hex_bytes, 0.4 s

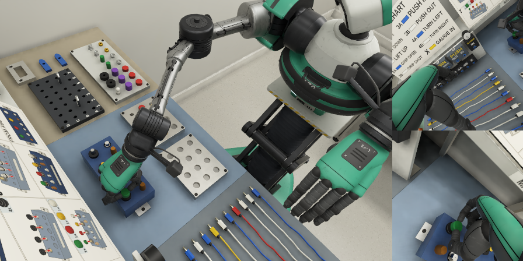R -91 655 269, 4 100 5, -74 7 -67, 8, tips 18 31 106, 18 63 108, 6 45 62, -10 43 56, -22 41 51. L 270 431 209, 0 100 0, 74 0 67, 96, tips 15 12 123, 21 -106 124, 4 -106 125, -13 -107 122, -28 -104 102. Base. Camera 727, 11 80 59, 99 -13 0

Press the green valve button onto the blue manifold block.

79D794720800800800D917FA7C18067F98428018008008008017F880E800800800800800800800800800000800800800800800800800800800800800800800800800800800800
